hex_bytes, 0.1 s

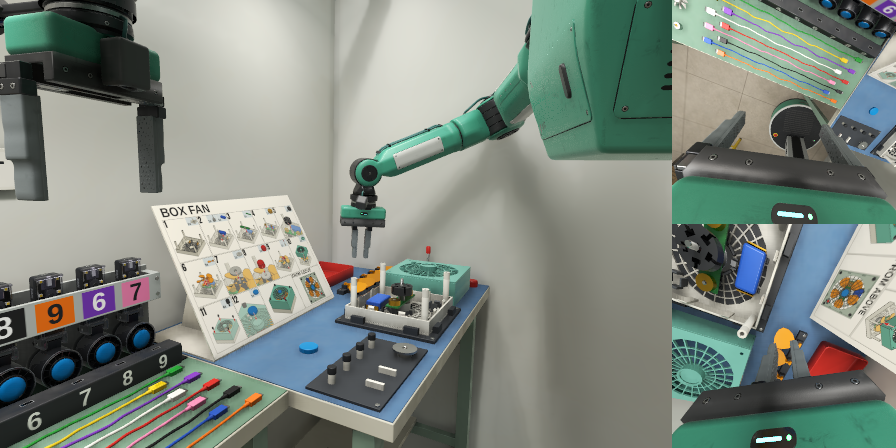R 65 214 1050, -4 100 5, -100 -4 -6, 19. L -204 13 359, 0 100 0, 30 0 96, 110. Base. Camera 336, 0 13 99, 100 -1 0

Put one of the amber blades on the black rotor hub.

7808268938108225DCD48800800800800800800000800800800
